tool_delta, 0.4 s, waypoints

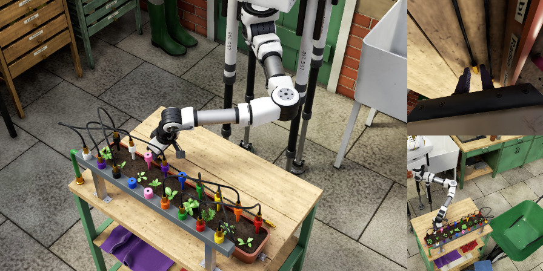R -173 1333 1200, -29 94 20, -60 -1 -80, 23. Base. Camera 2199, -1 72 70, 100 1 0

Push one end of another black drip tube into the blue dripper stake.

R504500512500500500477
